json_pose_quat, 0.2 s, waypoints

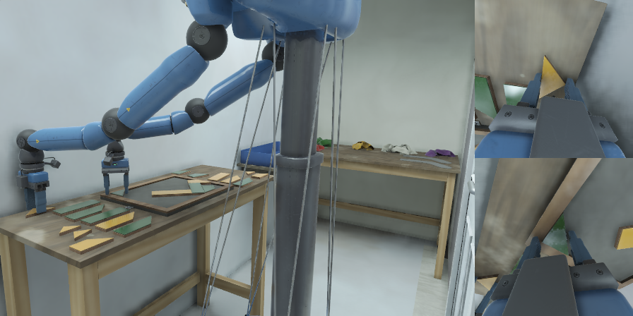R 543 173 20, 0 0 -100, -69 -72 1, 58. L 623 434 8, -1 0 -100, 100 2 -1, 48. Base. Camera -517 992 388, 53 -83 -18, -84 -54 2
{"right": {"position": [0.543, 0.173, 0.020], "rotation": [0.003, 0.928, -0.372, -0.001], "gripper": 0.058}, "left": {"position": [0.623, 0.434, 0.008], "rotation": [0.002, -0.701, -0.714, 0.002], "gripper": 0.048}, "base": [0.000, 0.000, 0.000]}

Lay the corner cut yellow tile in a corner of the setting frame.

{"right": {"position": [0.543, 0.171, 0.026], "rotation": [-0.001, 0.926, -0.376, 0.000], "gripper": 0.056}, "left": {"position": [0.623, 0.433, 0.016], "rotation": [0.001, -0.701, -0.714, 0.001], "gripper": 0.039}}
